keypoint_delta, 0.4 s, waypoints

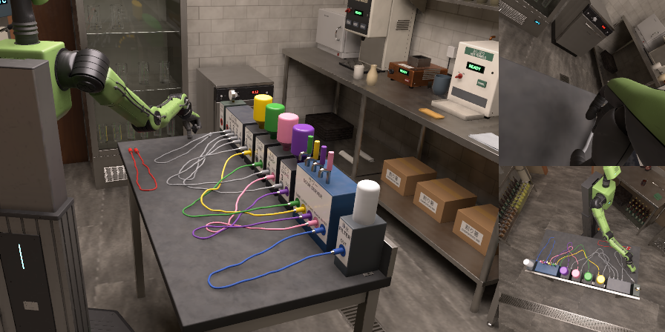R -219 813 2023, 24 97 -4, 19 -1 98, 29, tips 16 17 107, 16 78 108, 6 43 74, -10 40 66. Base. Camera 845, 2 42 91, 100 -4 0

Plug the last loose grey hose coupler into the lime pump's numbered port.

R495443498501499494503500502t499500500i500500500m500501499r500500500 B500500500
